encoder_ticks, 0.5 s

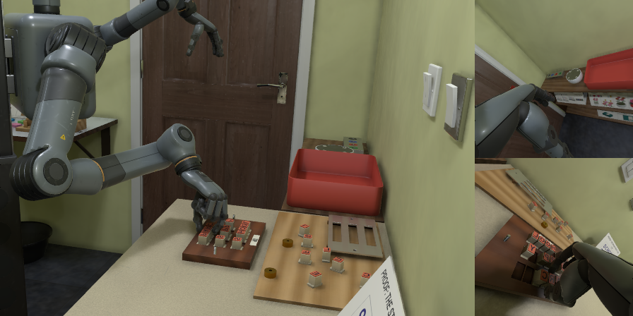R joints -30 33 -17 131 -22 -100 81, 301 -391 42, -18 -16 -97, 44 -90 7, 12, tips 16 26 123, 25 64 124, 6 45 64, -14 43 56. L joints 66 60 -37 116 62 -98 60, 588 149 414, 0 0 -100, -100 0 0, 96, tips 17 13 122, 29 -106 123, 6 -107 125, -18 -107 121. Torso joints 669. Camera -250 -1318 506, 54 80 -26, 83 -55 5
1703,2422,1850,3540,1798,910,2964,12,16,26,123,25,64,124,6,45,64,-14,43,56,2804,2725,1629,3370,2757,934,2727,96,17,13,122,29,-106,123,6,-107,125,-18,-107,121,669

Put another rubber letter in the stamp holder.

1711,2422,1868,3574,1809,876,2936,13,17,26,123,25,66,125,6,44,69,-14,42,61,2804,2725,1630,3370,2757,934,2726,96,17,13,122,29,-106,123,6,-107,125,-18,-107,121,669
